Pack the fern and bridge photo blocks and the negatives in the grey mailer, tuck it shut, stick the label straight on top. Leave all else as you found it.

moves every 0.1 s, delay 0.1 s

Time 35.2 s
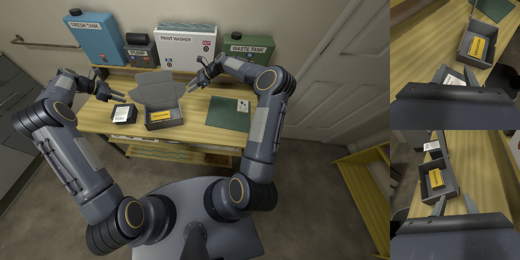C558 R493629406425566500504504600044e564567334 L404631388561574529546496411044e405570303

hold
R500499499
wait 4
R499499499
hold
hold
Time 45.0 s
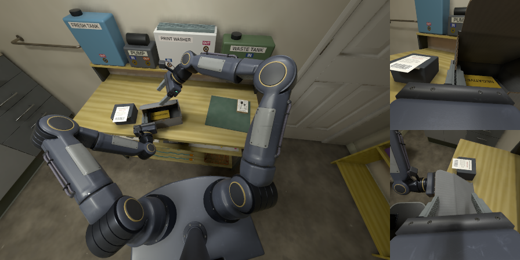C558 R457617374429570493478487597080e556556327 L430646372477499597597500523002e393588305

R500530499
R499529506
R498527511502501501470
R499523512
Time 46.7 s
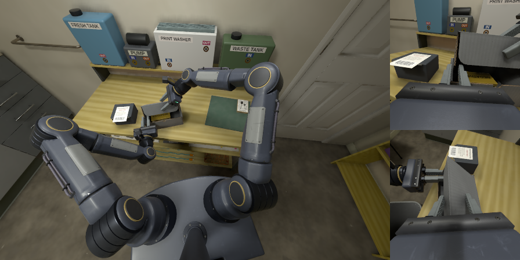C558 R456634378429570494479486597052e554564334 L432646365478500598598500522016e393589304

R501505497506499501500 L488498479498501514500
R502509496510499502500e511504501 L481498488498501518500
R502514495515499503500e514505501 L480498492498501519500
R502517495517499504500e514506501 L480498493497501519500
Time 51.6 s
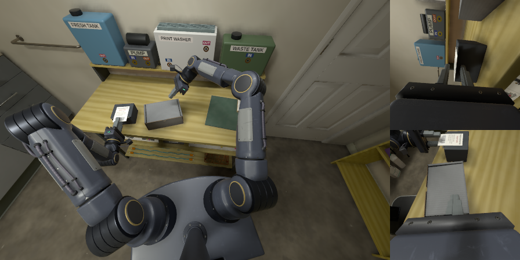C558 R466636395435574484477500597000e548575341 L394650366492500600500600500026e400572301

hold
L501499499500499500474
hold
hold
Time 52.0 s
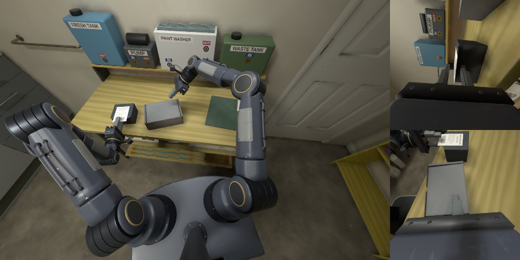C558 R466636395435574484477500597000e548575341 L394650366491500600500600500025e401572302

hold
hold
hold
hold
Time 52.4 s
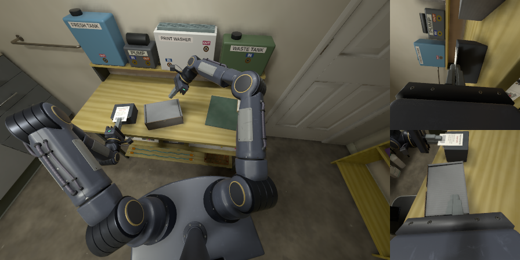C558 R466636395435574484477500597000e548575341 L394650366491500600500600500000e401572302

hold
L500492496
L501484492
L503475489
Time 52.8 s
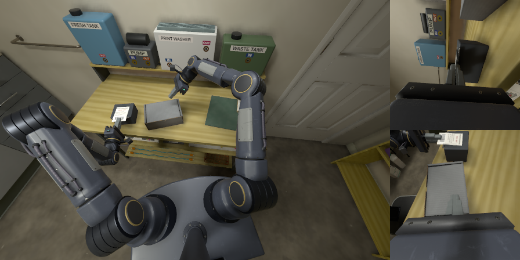C558 R466636395435574484477500597000e548575341 L394648365491501600500600500000e401571301

L508470490
L521474497500499500500
L536481505500498500500e521483500
L546490512499497500500e526491511
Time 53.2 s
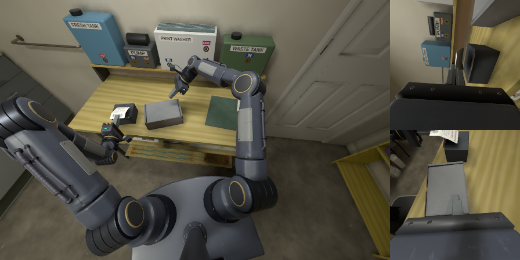C558 R466636395435574484477500597000e548575341 L400637363490501599500600499000e404560294

L549495515499497500500e527497516
L550498516499496500500
L549499516499496500500
L551499516499497500500
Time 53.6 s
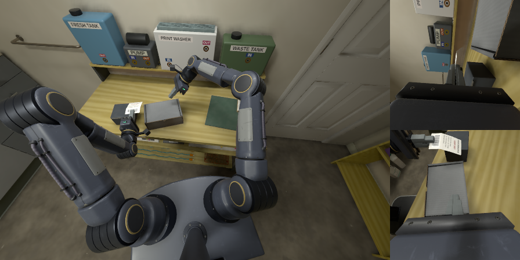C558 R466635395435574484477500597000e548575341 L421635370485502599500600498000e415558300

L551498517499497500500
L549498516499496500500
L548499515498496499500e535504514
L543504510496497499500
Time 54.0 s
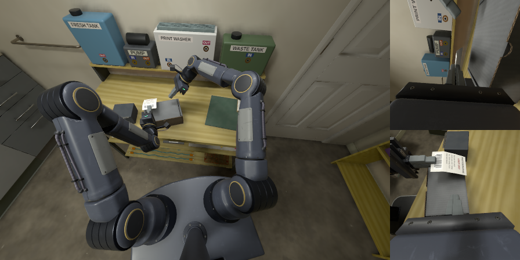C558 R466635395435574484477500597000e548575341 L442635377479504598501600496000e428559307

L534510503495498499500
L521516494493499498500
L509519488492500498500
L503518487492500498500
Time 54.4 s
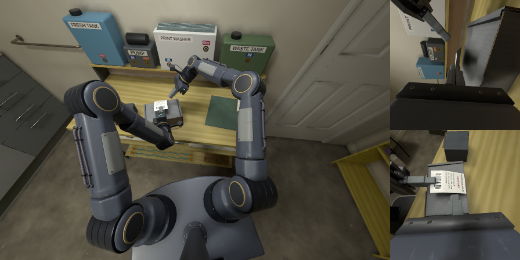C558 R466635395435574484477500597000e548575341 L454640377477513596503599487000e438561311

L501514490494500498500
L501507494497500499500
L501502497499500500500
hold
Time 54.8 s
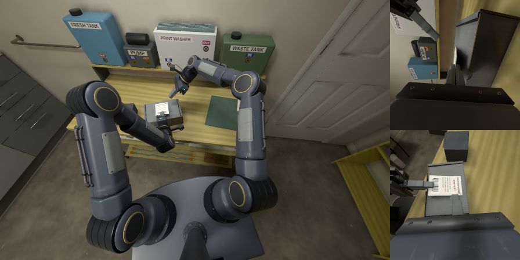C558 R466635395435574484477500597000e548575341 L455646374477521595505598480000e438562312

hold
R492503497
R482507496
R469512493
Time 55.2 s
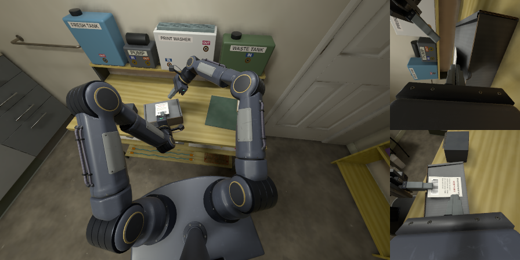C558 R463637395435574484476500597000e547575341 L455646374477521595505598480000e438562312

R462517492500501500500
R468523493
R482526496
R495520499
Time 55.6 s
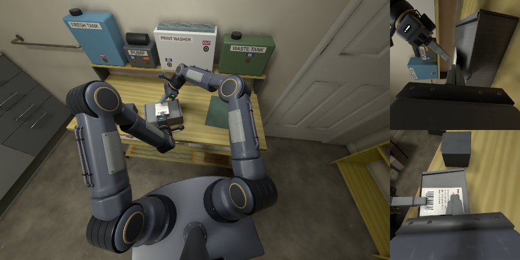C558 R450645392435574484477500597000e538580343 L455646374477521595505598480000e438562312

R499513498 L500499499500500500512
R501506499
hold
hold
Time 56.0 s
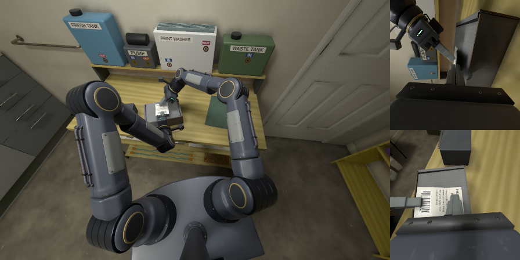C558 R449649392434574485477500597000e537583344 L455646374477521595505598480000e438562312

hold
hold
L500499498
L502498492
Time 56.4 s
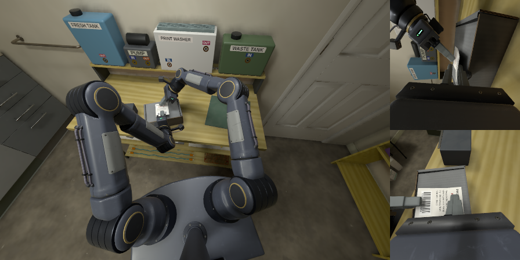C558 R449649392434573485477500597000e537583344 L455646374477521595505598480012e438562312

L502495484
L498491476
R501504499 L489486471
R501499498 L475482471
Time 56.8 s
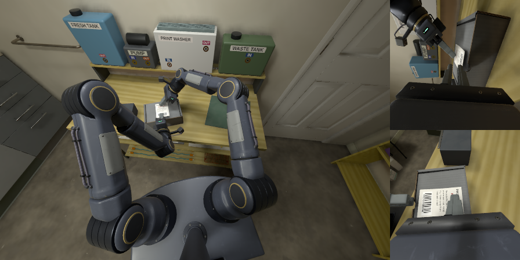C558 R449649392434573485477500597000e537583344 L455643366478521595505598480012e438560310

R501494496 L462478477500500500540
R504492484 L456475481500500500540
R506493473 L455474484500500500540
R506500476 L456475486500500500540
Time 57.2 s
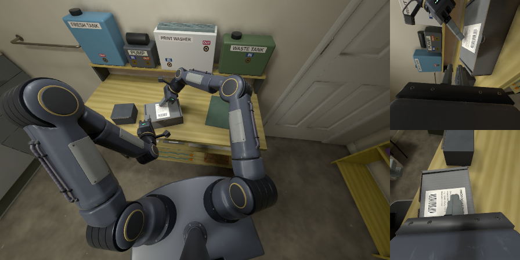C558 R450647388435574485477500597000e539580343 L439634357478521595505598480017e427550297

R504507486 L458477489500500500536
R502510494 L467482492
R501508498 L480488495
R501506499 L491494497
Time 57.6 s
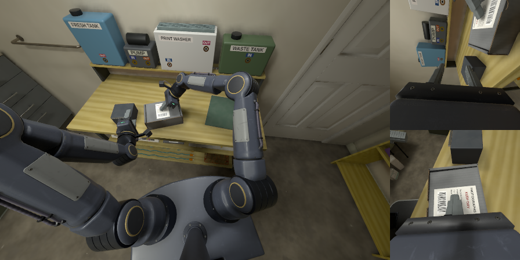C558 R451649383434574485477500597000e543576342 L423625353478521595505598480057e417541276

R501505499
R501500499
R502494496e502497499
R505492484e509489495
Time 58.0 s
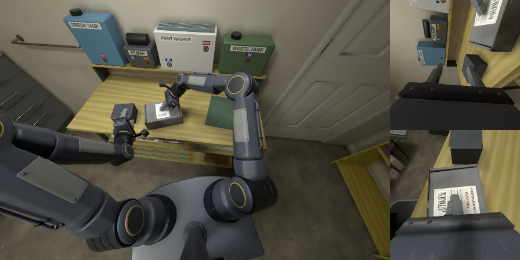C558 R452649383434574485477500597000e543576342 L422624353478521595505598479060e416540273

R507493474e513483492
R506501477e510489494
R503507486e505498499
R501510494e501505502
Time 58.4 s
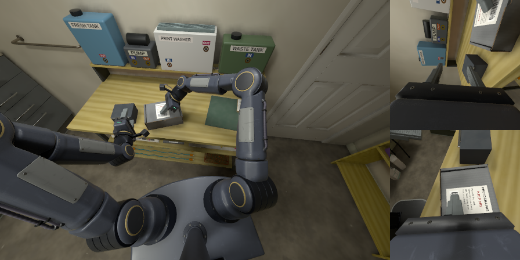C558 R454648375435574485477500597000e547571339 L422624353478521595505598480060e416540273

R501508498
R501507499
hold
hold
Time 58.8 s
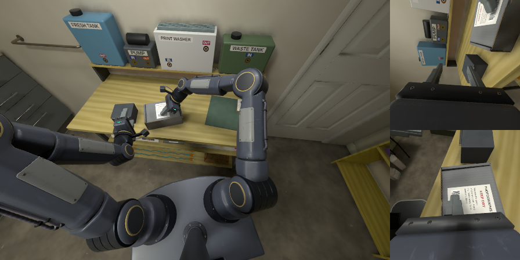C558 R453649374434574485477499597000e548572340 L422624353478521595505598480060e416540273

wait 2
R501501499
R503493499500500498540
R510481498500500499540
R519471496500500500540
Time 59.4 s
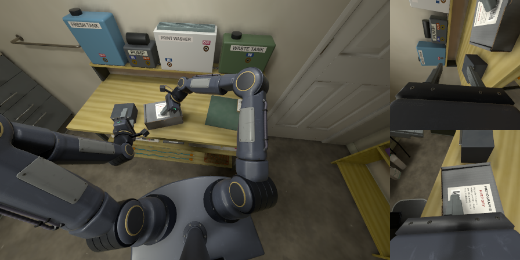C558 R454647374435574485477500597000e548571339 L422624353478521595505598479060e416540273

R531470495500500500540
R538475495500500500540
R542477495500500500540
R541478495500500500540
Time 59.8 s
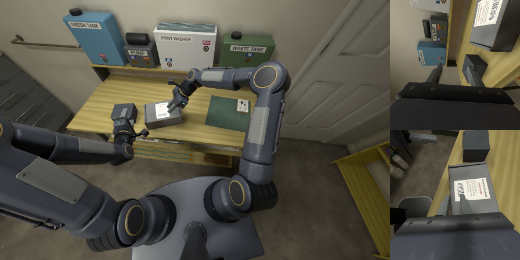C558 R468636372435574485478500597032e557562333 L422624353478521595505598480060e416540273

R539479495500499500531e527488483
R535481495
R526486496
R516491497
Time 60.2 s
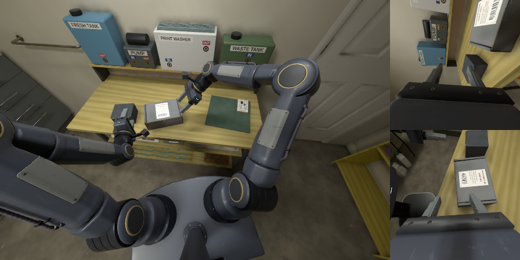C558 R484628370435574485477500597070e569556324 L422624353478521595505598479060e416540273

R507496498
R502498499
hold
hold
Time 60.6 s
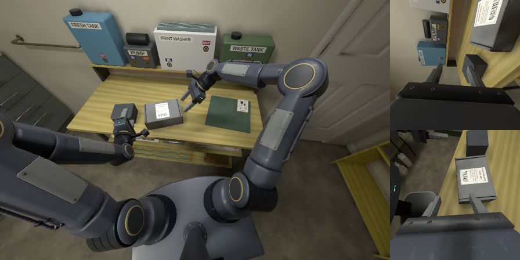C558 R487626370435574485477500597070e571555322 L422624353478521595505598479060e416540273

hold
hold
hold
hold
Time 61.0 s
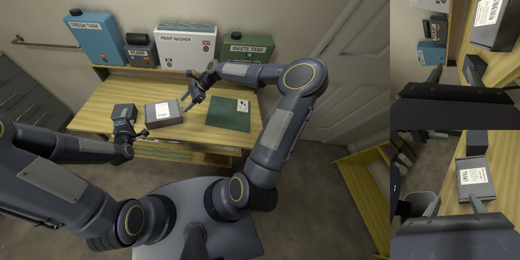C558 R487626370435574485477500597070e571555322 L422624353478521595505598479060e416540273

hold
hold
hold
hold
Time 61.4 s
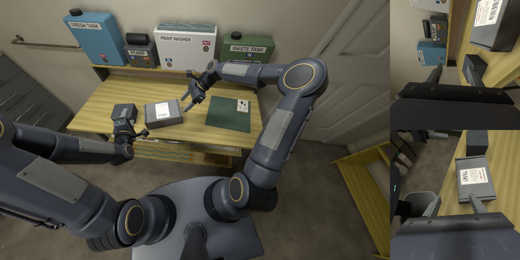C558 R487626370435574485477500597070e571555322 L422624353478521595505598479060e416540273

done
